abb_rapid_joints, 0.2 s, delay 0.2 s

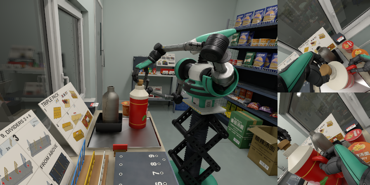R joints -2 17 -7 121 68 -40 39, 466 -45 159, 12 98 -13, 99 -12 0, 4, tips 15 38 124, 21 57 126, 4 56 125, -13 57 122, -27 59 109. L joints 139 33 -111 110 90 -68 72, 477 36 317, 0 0 -100, -99 10 0, 35, tips 15 -23 124, 22 -73 126, 4 -73 126, -12 -67 121, -28 -68 109. Torso joints 280. Base. Camera 702 979 519, -22 -93 -28, -98 21 6
T_ROB_R: MoveAbsJ [-1.6,17.4,-7.3,120.8,68.4,-39.6,38.5], vmax, fine, tool0;
T_ROB_R: g_MoveTo 3.9;
T_ROB_R: Set_thumb [15.3,37.6,124.1];
T_ROB_R: Set_index [20.8,56.7,125.7];
T_ROB_R: Set_middle [3.7,56.2,125.1];
T_ROB_R: Set_ring [-12.7,56.8,121.8];
T_ROB_R: Set_little [-27.4,59.2,108.8];
T_ROB_L: MoveAbsJ [138.7,33.0,-111.0,110.4,90.1,-68.4,71.5], vmax, fine, tool0;
T_ROB_L: g_MoveTo 34.6;
T_ROB_L: Set_thumb [15.2,-23.1,124.3];
T_ROB_L: Set_index [21.6,-72.7,125.7];
T_ROB_L: Set_middle [3.6,-72.6,125.5];
T_ROB_L: Set_ring [-12.3,-66.6,121.3];
T_ROB_L: Set_little [-27.9,-67.9,109.3];
Set_torso [280.5];
Set_base [0.0,0.0,0.0];

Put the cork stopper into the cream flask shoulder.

T_ROB_R: MoveAbsJ [-1.4,17.4,-7.3,120.6,68.5,-39.6,38.5], vmax, fine, tool0;
T_ROB_R: Set_thumb [15.1,37.5,124.1];
T_ROB_R: Set_index [20.7,56.5,125.7];
T_ROB_R: Set_middle [3.7,55.9,125.4];
T_ROB_R: Set_ring [-12.7,56.9,121.8];
T_ROB_L: MoveAbsJ [137.0,33.1,-112.1,111.8,87.3,-67.0,73.6], vmax, fine, tool0;
T_ROB_L: g_MoveTo 19.3;
T_ROB_L: Set_thumb [16.4,-38.8,120.4];
T_ROB_L: Set_index [21.1,-62.1,123.7];
T_ROB_L: Set_middle [4.4,-66.7,123.6];
T_ROB_L: Set_ring [-12.3,-66.5,121.3];
T_ROB_L: Set_little [-27.8,-67.8,109.3];
